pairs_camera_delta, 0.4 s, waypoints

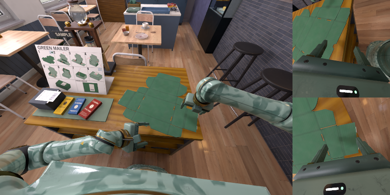R 246 65 534, 8 45 89, 92 30 -23, 90. L -3 181 491, 68 13 72, -8 99 -10, 85. Base. Head 6 53. Camera 1345, 0 -61 -80

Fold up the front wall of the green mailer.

R: position x=-134 y=-7 z=+33 rotation rx=+0.0 ry=-0.1 rz=-0.1 | L: position x=+0 y=+0 z=+0 | base forward=+0 left=+0 turn_left=+0.0
